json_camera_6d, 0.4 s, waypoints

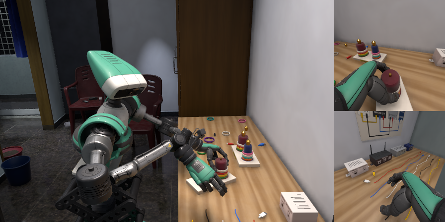R 184 279 997, 48 73 49, 44 28 -85, 65, tips 14 7 124, 24 86 126, 7 87 125, -10 40 66, -21 39 59. L 253 259 1260, 40 90 -15, -82 28 -50, 58, tips 17 -10 125, 24 -79 126, 6 -86 126, -10 -42 58, -22 -41 53. Base. Camera 742, -4 -94 -33
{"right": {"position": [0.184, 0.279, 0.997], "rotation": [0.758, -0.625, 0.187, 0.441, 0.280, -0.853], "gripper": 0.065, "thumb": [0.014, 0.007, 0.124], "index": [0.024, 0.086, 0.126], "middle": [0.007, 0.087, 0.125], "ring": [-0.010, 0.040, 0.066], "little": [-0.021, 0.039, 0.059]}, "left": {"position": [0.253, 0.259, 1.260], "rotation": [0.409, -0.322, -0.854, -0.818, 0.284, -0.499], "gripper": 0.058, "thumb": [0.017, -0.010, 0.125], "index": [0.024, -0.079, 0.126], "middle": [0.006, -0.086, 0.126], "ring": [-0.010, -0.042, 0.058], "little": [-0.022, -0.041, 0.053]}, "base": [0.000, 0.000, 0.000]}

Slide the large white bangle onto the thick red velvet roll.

{"right": {"position": [0.184, 0.279, 0.997], "rotation": [0.758, -0.625, 0.187, 0.441, 0.279, -0.853], "gripper": 0.065, "thumb": [0.015, 0.007, 0.125], "index": [0.024, 0.087, 0.126], "middle": [0.007, 0.086, 0.125], "ring": [-0.010, 0.040, 0.065], "little": [-0.021, 0.039, 0.060]}, "left": {"position": [0.252, 0.260, 1.260], "rotation": [0.410, -0.321, -0.854, -0.819, 0.284, -0.500], "gripper": 0.059, "thumb": [0.017, -0.008, 0.125], "index": [0.024, -0.081, 0.126], "middle": [0.006, -0.087, 0.126], "ring": [-0.010, -0.043, 0.056], "little": [-0.022, -0.042, 0.051]}, "base": [0.000, 0.000, 0.000]}
